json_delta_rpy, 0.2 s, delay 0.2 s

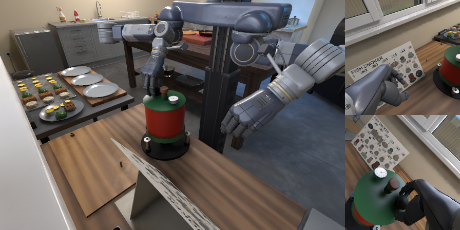R 340 -17 248, 2 2 -100, 94 34 3, 43, tips 15 17 124, 24 75 126, 5 75 125, -10 41 59, -22 40 54. L 367 349 282, -8 -37 -93, -98 20 0, 10, tips 15 -29 125, 16 -65 126, 6 -43 74, -10 -40 66, -22 -39 60. Base. Camera 741 526 582, -56 -61 -56, -74 67 0

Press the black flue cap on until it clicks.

{"right": {"position": {"x": 0.7, "y": -0.1, "z": 7.5}, "rotation": {"roll": -0.6, "pitch": 0.6, "yaw": 0.0}, "grip": 0.47, "ring": {"ring_x": 0.1, "ring_y": 0.2, "ring_z": 1.1}, "little": {"little_x": 0.1, "little_y": -0.1, "little_z": 1.1}}}
